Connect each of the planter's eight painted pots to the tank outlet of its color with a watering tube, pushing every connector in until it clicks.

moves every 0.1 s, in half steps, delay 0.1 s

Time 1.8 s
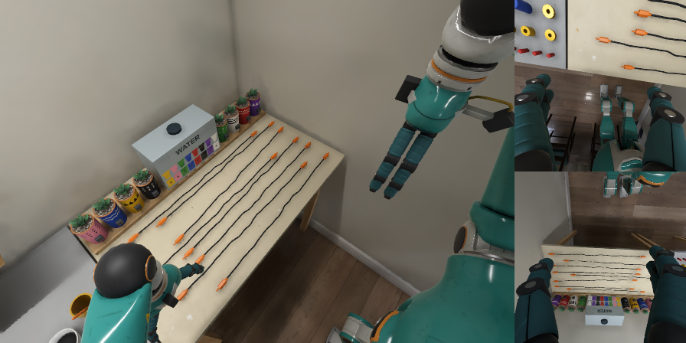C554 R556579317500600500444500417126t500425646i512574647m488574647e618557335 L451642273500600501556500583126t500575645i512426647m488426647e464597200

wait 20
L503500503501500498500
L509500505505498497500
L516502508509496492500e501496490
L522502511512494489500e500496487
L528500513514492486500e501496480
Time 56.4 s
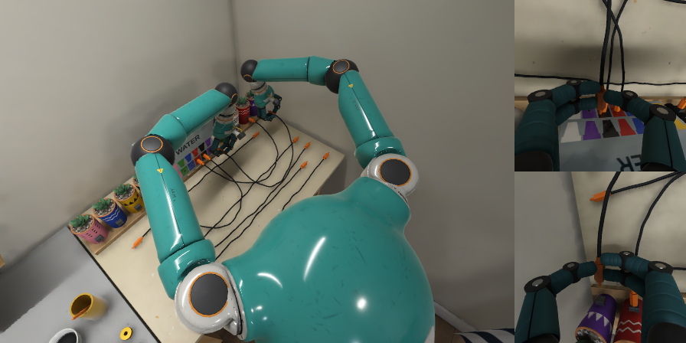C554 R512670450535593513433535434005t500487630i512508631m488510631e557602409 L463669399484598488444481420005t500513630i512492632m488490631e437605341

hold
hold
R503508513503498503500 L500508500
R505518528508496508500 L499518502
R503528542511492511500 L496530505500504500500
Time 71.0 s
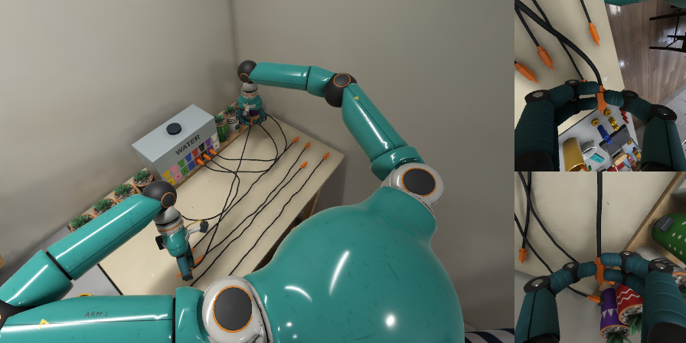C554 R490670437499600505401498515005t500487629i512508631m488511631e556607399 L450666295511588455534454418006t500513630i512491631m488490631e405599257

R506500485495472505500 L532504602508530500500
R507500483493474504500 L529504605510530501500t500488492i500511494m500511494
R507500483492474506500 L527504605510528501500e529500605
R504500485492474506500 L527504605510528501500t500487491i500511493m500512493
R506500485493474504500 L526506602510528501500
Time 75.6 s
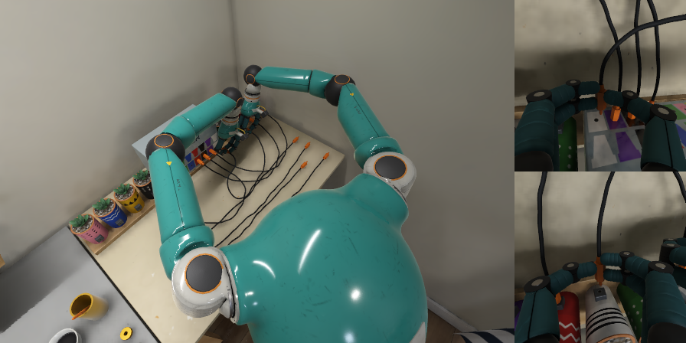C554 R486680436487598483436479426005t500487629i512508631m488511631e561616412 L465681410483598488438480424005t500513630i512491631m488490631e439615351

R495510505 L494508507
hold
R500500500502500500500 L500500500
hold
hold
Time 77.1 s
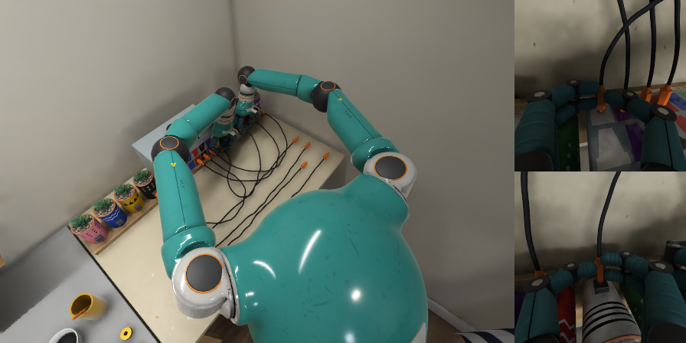C554 R480683441487598484438479425005t500487629i512508631m488511631e551620410 L459683415483598490433481428005t500513630i512492631m488490631e441618352

R484498515 L485496513
R482500515 L482496515
R485500513 L482498515
R490498510
R494498507 L495500505t500483488i500514491m500515491
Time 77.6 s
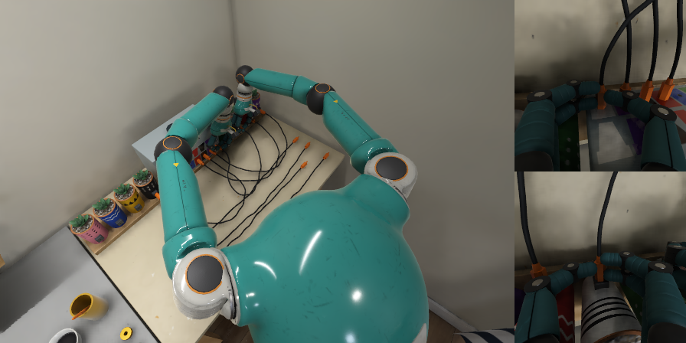C554 R479683442488598483438479425005t500488629i512508631m488511631e546621409 L457683416483598490433481428005t500513630i512492631m488490631e442618353

R500498502 L498502500
L498502500500500500500
hold
hold
R498498502t500515490i500488492m500487492 L498502500t500485490i500512493m500513492
R500498502t500505496i500498496m500496496 L500502500t500494495i500503497m500504496
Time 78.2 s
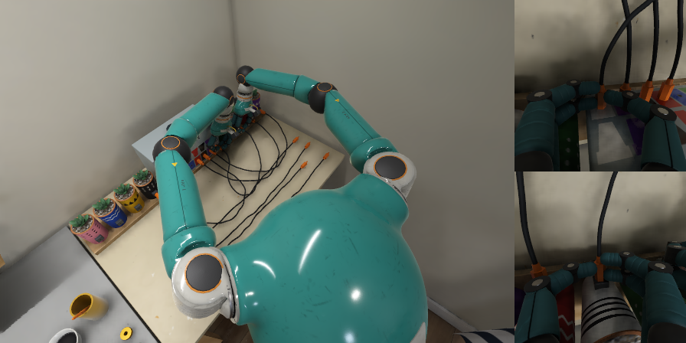C554 R479683442487598484438479425005t500488629i512508631m488511631e548621410 L457683416483598490434481428005t500513630i512492631m488490631e441618353

Rt500495499i500508499m500506499 Lt500505499i500492499m500494498
R500498500t500491500i500512499m500510499 Lt500509501i500488500m500490499
R500498500t500490501i500513500m500510500 L500500500t500510502i500487500m500489500
R502498500t500494501i500508501m500506501 L500498498i500492501m500493501
R502490498i500503500e504486501 L503488497t500505501i500497500
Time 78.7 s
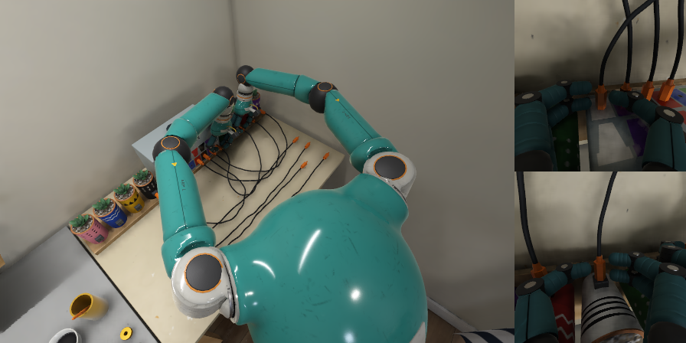C554 R479683442487598484438479425023t500479629i512520630m488520630e548620410 L458683416483598490434481428023t500520630i512481630m488480630e441618353

R505478495 L505478495e497480497
R508464492500504500500 L510466492500496500500t500500499
R510456490500508500500 L515458487500490500500
R515460489500518500500 L523458480500482500500t500498499
R518466485500524498500 L528466475500476500500
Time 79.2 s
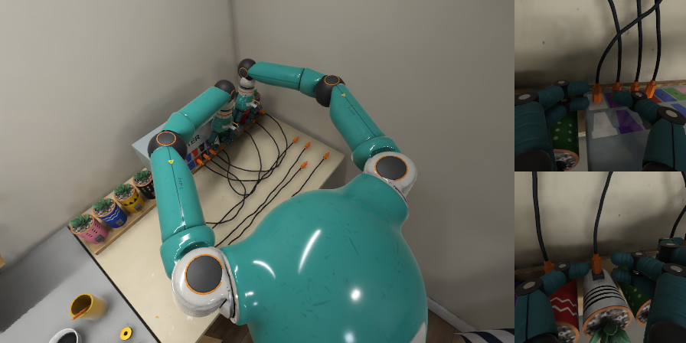C554 R481675440486598485434479428026t500478630i512521630m488521631e552615411 L460675414483598489438481424027t500523630i512479631m488479630e440613352

R520472484503524497500 L529472470500470500500
R518478485506522493500 L524476464500466498500
R515486487511514486500 L514486462498464498500
R511492486514506481500 L507494460498464498500e472488486
R511496486515502479500 L502500462500464498500
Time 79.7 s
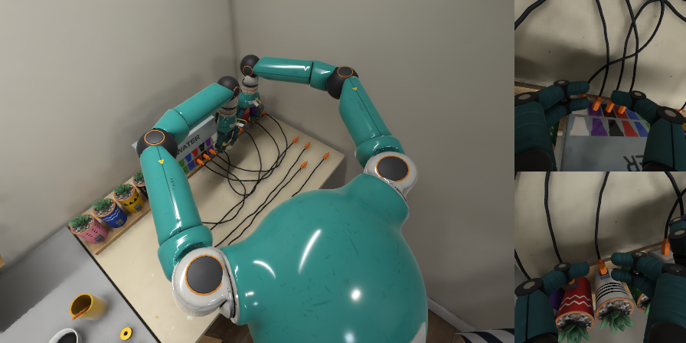C554 R486669437491599494421489440026t500478630i512521630m488521631e560609412 L467669404488598485463481409026t500522629i512479631m488479631e436609350

R511498488514500481500 L500500463500466498500
R508500490514500483500 L499502467500472498500
R506500491512500484500e479482493 L500502473500476498500
R506500493509500488500 L500500480500482498500
R505500495506500491500 L500500484500486498500
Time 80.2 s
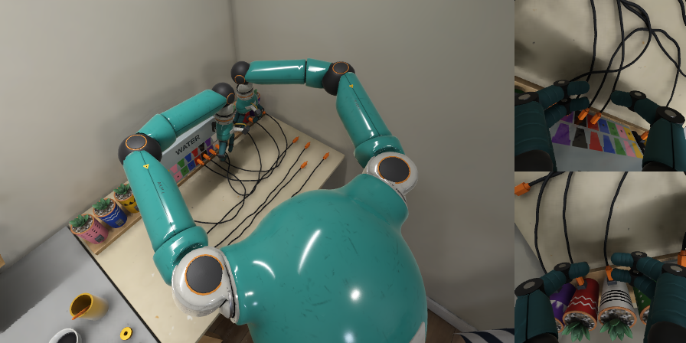C554 R489669434508600506420510441026t500478630i512521630m488521631e556604410 L467669395494598483489483402026t500522629i512479631m488479631e427608345

R503500497503500495500 L500500492
hold
hold
hold
hold
B497504505
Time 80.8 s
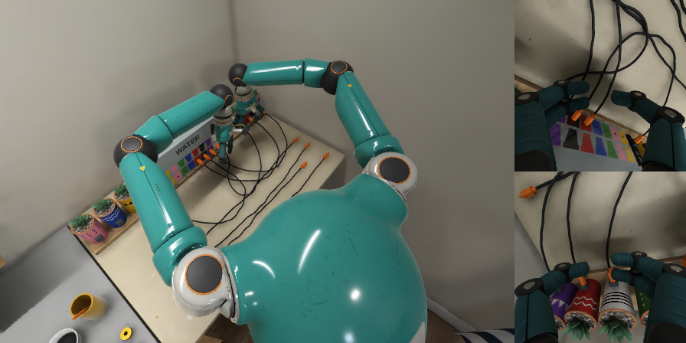C554 R489669433511599508420514441026t500478630i512521630m488521631e555603410 L467669394495598483493483402026t500522629i512479631m488479631e425608343

B491511513
R498498498 B486519522
B481525528
B478529533
B476531536
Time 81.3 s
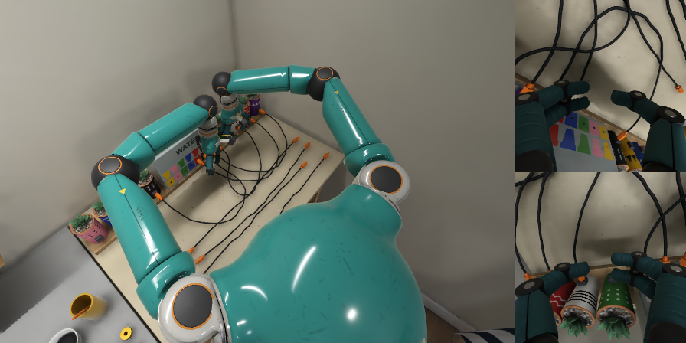C554 R474669420510599509425514435026t500478630i512521630m488521631e544603402 L454669379496598483500483401026t500522629i512479631m488479631e418608329

B476530535
B478528532
B482523528
B487517521
B493510512
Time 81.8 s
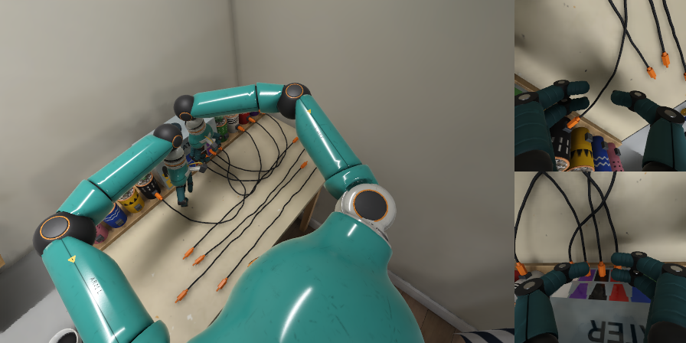C554 R451668394510599510433514427026t500478630i512521630m488521631e521603384 L436669350499599483512483402026t500522629i512479631m488479631e406608295

hold
hold
hold
hold
hold
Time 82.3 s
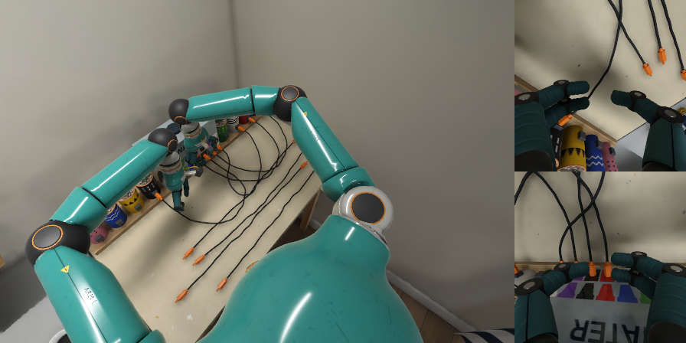C554 R449669392509599510434514426026t500478630i512521630m488521631e518603382 L435669348499598483513483402026t500522629i512479631m488479631e405608290

hold
hold
R508500506500504500500 L501500498500498500500
R516500509500510500500 L501500494500496500500
R525500513499514502500 L501500492500494500500
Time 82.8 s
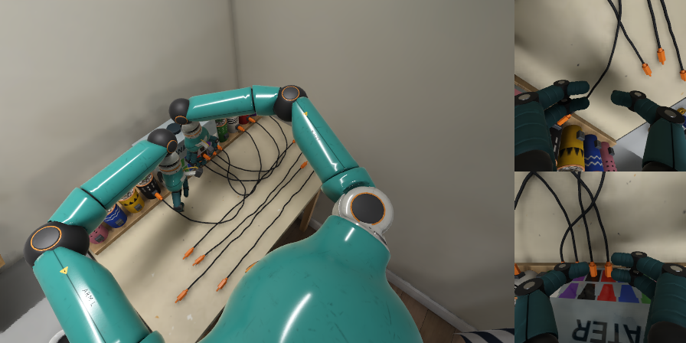C554 R450669392509599510433514427026t500478630i512521630m488521631e518603382 L435669348499598483514483403026t500522629i512479631m488479631e404608290

R532502517499516502500 L501500492500492500500
R540502523499522502500 L503502488501488498500
R547502528497526501500 L505502485501486498500
R556502532497530501500 L503500484500486500500
R563502535499534502500e559494515 L504500482500484500500
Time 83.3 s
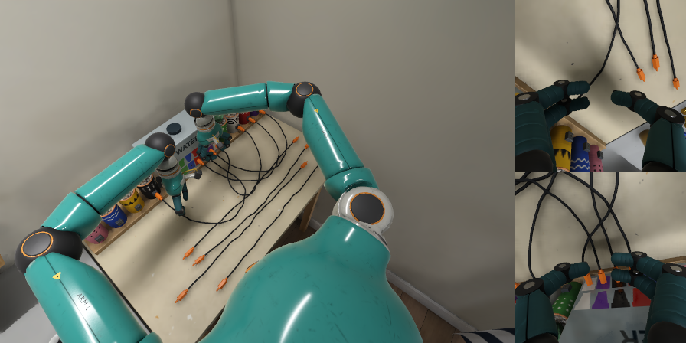C554 R460669398509599507419512442026t500478630i512521630m488521631e528603385 L436669344501599483524483404026t500522629i512479631m488479631e402608288

R567502537498536504500e560494512 L505502480500482500500
R565500536498536504500e562496508 L503502479503482499500
R567502537499536502500e556498508 L503502479501482498500
R566502538499536502500e559500505 L503500479500482500500
R564500538498536504500e556500503 L504498482500482500500
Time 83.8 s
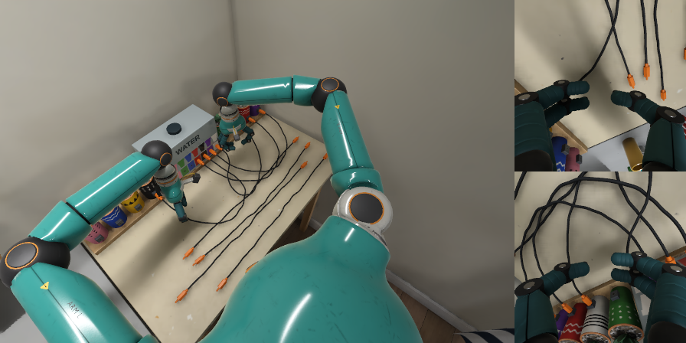C554 R479669408508600503404509472026t500478630i512521630m488521631e544602388 L437670339504599485540484410026t500522629i512479631m488479631e398608283

R567504537498536504500e557498499 L505502480501482498500
R565502536499536502500 L505502480501484498500
R565502536501536503500 L505500480500484500500
R564500538501536503500 L504500482502482501500
R567502537501536503500 L504502482502482501500
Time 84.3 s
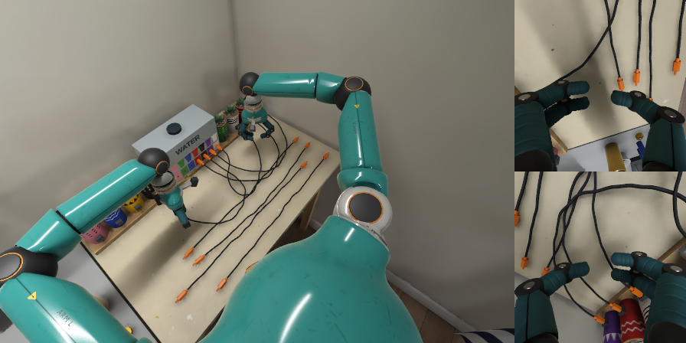C554 R497670418505600500400505507026t500478630i512521630m488521631e560602388 L438670334507599486554485417026t500522629i512479631m488479631e395607278

R565502536501536503500 L503502479500482500500
R565502536501536503500 L503500479501482498500
R565502536501536503500 L505500480501482498500
R565502536501536503500e539494487 L505502480500484500500
R568506535501534503500 L504504477500484500500
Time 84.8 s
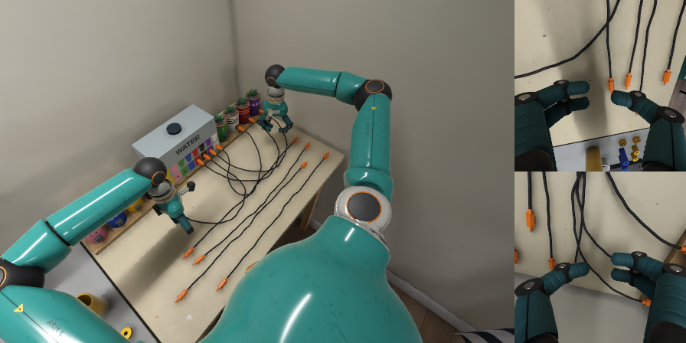C554 R515671428502600499409502541026t500478630i512521630m488521631e573603386 L439670328510599489567485428026t500522629i512479631m488479631e392606273

R567508532501532503500 L503508475500484500500
R564516524502526501500 L499516469502488501500
R557524515502518501500 L497524463500492500500e485498469
R544526504 L496524465e486504472
R531522499500502500500 L495522472500498500500e488510477
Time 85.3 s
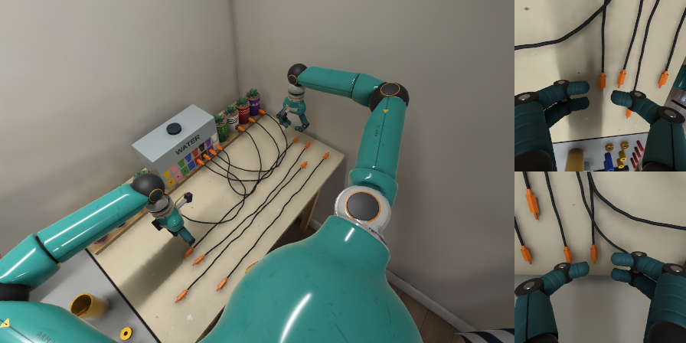C554 R532675435500600500421500561026t500478630i512521630m488521631e583603382 L439674320510599491575486436026t500522629i512479631m488479631e389606267

R517514497 L497514483e493506486
R507506499 Le498498495
hold
hold
hold
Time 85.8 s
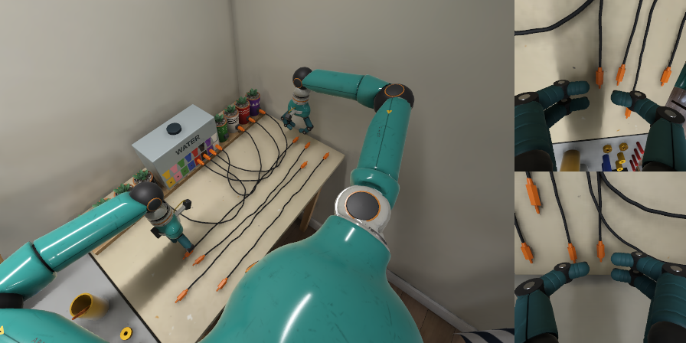C554 R536677434500600500421500561026t500478630i512521630m488521631e586603381 L438677317510599491576486436026t500522629i512479631m488479631e387607264

hold
R505506509500502500500 L503514499500498500500
R512516517500504500500 L507528499
R515532520500504500500 L510540498500496500500
R516544523500504500500 L510542498500496500500
